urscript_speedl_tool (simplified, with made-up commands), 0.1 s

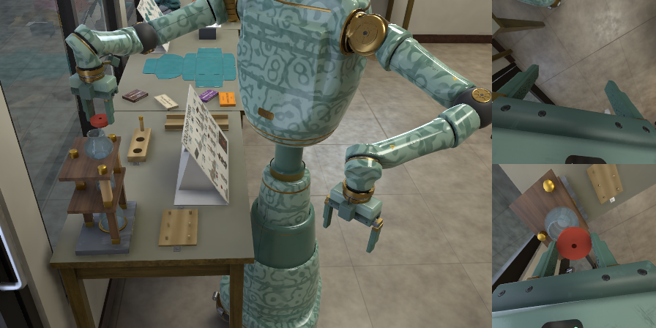R -380 626 1088, 2 100 0, 97 -1 -26, 53. L 266 762 795, 0 100 0, 74 0 -67, 110. Base. Camera 1051, 2 58 82, 100 -3 0

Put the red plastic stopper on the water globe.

right: speedl(in_tool([-0.019, -0.077, 0.074, 0.00, 0.01, 0.04]), a=5)
right: rq_move(156)
left: speedl(in_tool([0.000, 0.000, 0.000, 0.00, 0.00, 0.00]), a=5)
left: rq_move(0)
set_base([0.000, 0.000, 0.00])
